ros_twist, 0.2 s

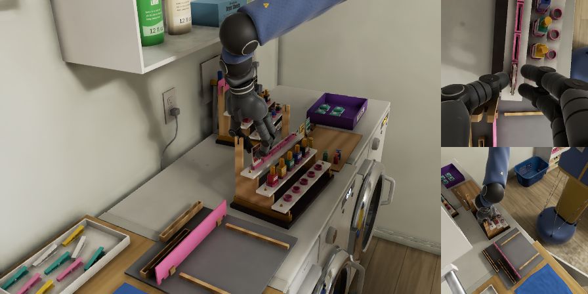R 902 -90 189, -7 -24 -97, -100 4 6, 13, tips 0 -19 177, 15 18 178, -15 16 178. Camera 431 815 720, 48 -75 -46, -85 -53 -4

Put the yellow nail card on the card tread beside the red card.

twist: {linear: {x: -0.002, y: -0.001, z: -0.001}, angular: {x: 0.00, y: 0.00, z: 0.00}}
gripper: {position: 0.016}
thumb: {thumb_x: 0.000, thumb_y: 0.000, thumb_z: 0.000}
index: {index_x: 0.000, index_y: -0.005, index_z: 0.001}
middle: {middle_x: 0.000, middle_y: 0.000, middle_z: 0.000}
